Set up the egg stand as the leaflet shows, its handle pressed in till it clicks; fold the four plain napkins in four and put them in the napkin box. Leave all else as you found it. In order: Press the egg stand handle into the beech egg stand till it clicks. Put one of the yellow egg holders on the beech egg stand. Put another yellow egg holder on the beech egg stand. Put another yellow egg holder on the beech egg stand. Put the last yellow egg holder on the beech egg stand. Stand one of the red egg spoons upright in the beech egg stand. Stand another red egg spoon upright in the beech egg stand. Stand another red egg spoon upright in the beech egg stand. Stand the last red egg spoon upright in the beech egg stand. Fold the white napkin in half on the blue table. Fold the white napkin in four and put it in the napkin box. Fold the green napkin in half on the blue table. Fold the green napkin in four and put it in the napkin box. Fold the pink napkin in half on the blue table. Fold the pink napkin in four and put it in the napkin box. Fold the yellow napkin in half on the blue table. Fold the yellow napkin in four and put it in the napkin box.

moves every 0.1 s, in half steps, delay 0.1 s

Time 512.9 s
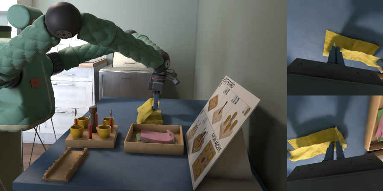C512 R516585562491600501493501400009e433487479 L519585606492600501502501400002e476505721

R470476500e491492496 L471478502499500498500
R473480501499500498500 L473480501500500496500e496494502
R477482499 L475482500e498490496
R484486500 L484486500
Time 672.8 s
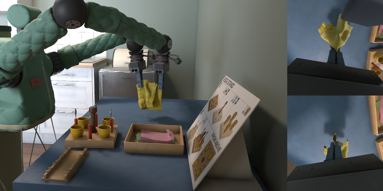C512 R527564575498600501470500404002e437482490 L501564583516598493470498404002e477495711

R515482453501488502500 L511484441495488498500e519500444
R512484450500490500500 L511486441495488498500e519502444
R510488451498490501500 L509488442493490499500e518504445
R510490451499490503500 L508490441493490499500e516506446
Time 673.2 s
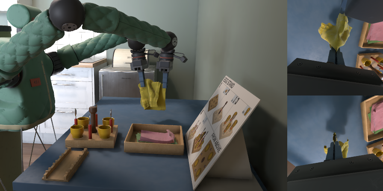C512 R530562566497600501477500403002e435483485 L504562572517598491478495403002e479493700

R511490449501490502500 L510490440492490498500e517508443
R510492447501490502500 L508492439492490498500e516510446
R508494448499490503500 L508492439490490499500e515510448
R508494448499490503500 L508492439490490499500
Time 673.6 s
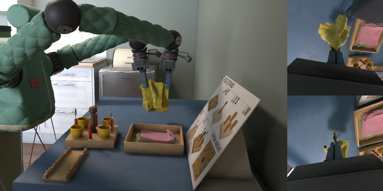C512 R532561555495600501485500401002e433486480 L506561559518597487485489402002e481493690

R507492446501492502500 L506492440489492497500
R504494445501494502500 L504494441490494499500
R502494446498494501500 L502496442490494499500
R502494449 L500496441492496498500e511514446
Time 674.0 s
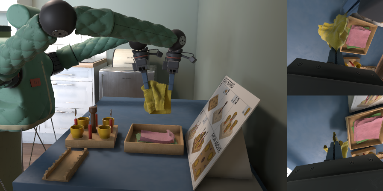C512 R534560543494600501491500400002e430488474 L508560546520596481490483402002e483494680

R500494445 L498496442493498499500e509512445
R497494445500500500500e496514484 L496494443493500499500e508516448
R495496446e496514484 L494496444491500500500e511520449
R494494444e494516481 L494496444491498500500e511520449
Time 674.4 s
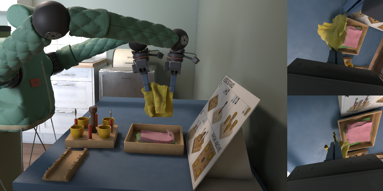C512 R534560531493600501492500400002e426489469 L508560533521595476492478403002e484494670

R494496444e494518481 L494496444493500499500e510522447
R493496442 L494496444493500499500e507522446
R493496445 L492498443494500501500e505522447
R493496445 L493496445494500501500e505522447
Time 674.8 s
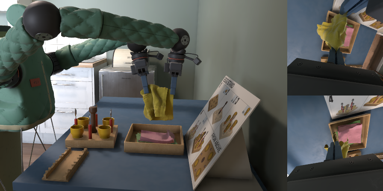C512 R533560516493600501492500400002e421490463 L507560518520594471492472404002e485496660

R492496443 L492496443493500499500e504522445
R492496443 L493494445493500499500e502520446
R492496443 L493496445494500501500
R493496445 L493496445496500500500
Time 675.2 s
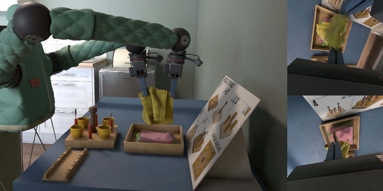C512 R532559505493600501492500400002e417492457 L505560507520593468492469405002e484498650

R492496440 L493498442496500500500
R493496442 L492496443496500500500e496522438
R494496444 L493496445e493520438
R492496443 L493496442496500497500e492522436
